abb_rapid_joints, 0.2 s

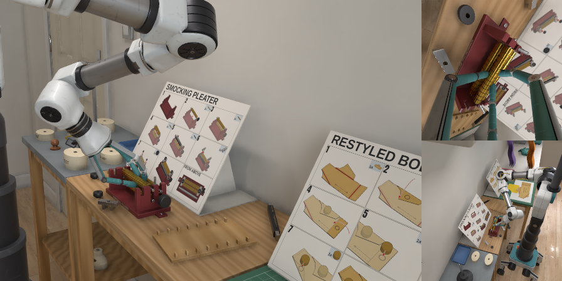R joints 77 2 -125 123 -156 95 -52, 354 51 63, 66 9 -75, 74 11 66, 25, tips 0 -14 201, 17 12 200, -17 12 200. Torso joints 452. Camera 4 -1041 500, 44 85 -28, 89 -45 3
MoveAbsJ [77.3,1.5,-125.5,123.4,-155.6,95.2,-51.5], vmax, fine, tool0;
g_MoveTo 24.9;
Set_thumb [0.0,-14.2,201.3];
Set_index [17.4,12.2,200.2];
Set_middle [-17.1,12.4,200.3];
Set_torso [451.8];

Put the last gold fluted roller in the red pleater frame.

MoveAbsJ [77.3,1.6,-125.7,122.9,-155.8,94.6,-51.7], vmax, fine, tool0;
g_MoveTo 10.6;
Set_thumb [0.0,-7.1,199.2];
Set_index [17.4,8.2,198.7];
Set_middle [-17.1,8.0,198.7];
